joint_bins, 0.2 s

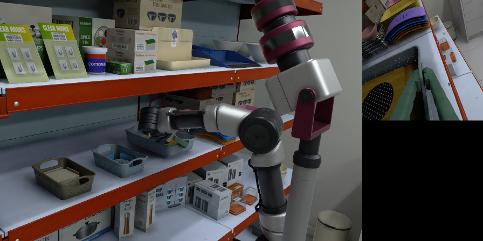R joints -55 10 -40 95 126 -87 122, 485 -73 1278, 15 -86 -49, -96 0 -28, 1. Torso joints 139. Camera -253 906 1691, 59 -77 -26, -78 -62 8

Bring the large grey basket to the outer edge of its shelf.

128 126 129 135 127 130 132 0 128
